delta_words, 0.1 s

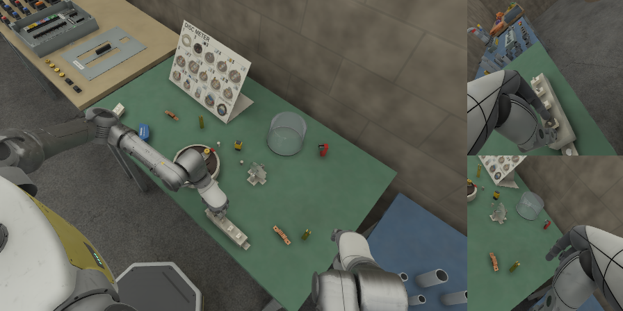R 251 732 169, 0 100 0, 23 0 97, 54, tips 11 2 134, 16 99 135, 7 47 80, -11 43 71. L -63 991 387, 0 100 0, -74 0 67, 7, tips 16 -34 134, 17 -67 135, 6 -47 80, -11 -43 72. Base. Camera 1044, 0 84 54, 100 -1 0

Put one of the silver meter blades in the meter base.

R right 0 open 1t500500500i500500500m500500500r500500499 L right 1 down 5 near 1 open 1t500500500i500499500m500500499r500500499 B500500500
